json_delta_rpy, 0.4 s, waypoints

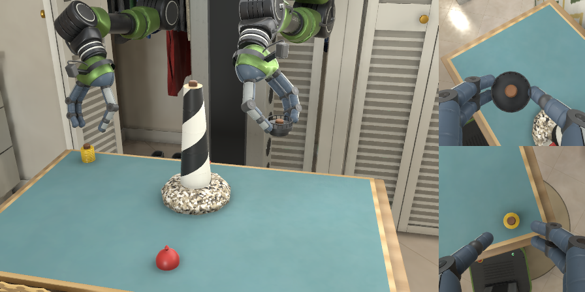R 395 -186 98, 34 -4 -94, -9 -100 0, 49, tips 0 -34 145, 12 33 146, -12 33 146. L 415 254 169, 30 48 -82, 84 -54 -1, 44, tips 0 30 145, 12 -30 147, -12 -31 147. Base. Camera 1209 408 499, -85 -29 -43, -32 95 0

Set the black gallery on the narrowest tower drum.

{"right": {"position": {"x": 0.6, "y": -0.3, "z": -0.3}, "thumb": {"thumb_x": 0.0, "thumb_y": -0.3, "thumb_z": 0.0}, "index": {"index_x": 0.0, "index_y": 0.7, "index_z": 0.0}, "middle": {"middle_x": 0.0, "middle_y": 0.7, "middle_z": 0.0}}, "left": {"position": {"x": 82.8, "y": -100.5, "z": 125.3}, "rotation": {"roll": -0.5, "pitch": 0.6, "yaw": -2.8}, "grip": 0.23, "thumb": {"thumb_x": 0.0, "thumb_y": -12.2, "thumb_z": -3.2}, "index": {"index_x": 0.0, "index_y": 11.0, "index_z": -2.1}, "middle": {"middle_x": 0.0, "middle_y": 10.5, "middle_z": -2.6}}}
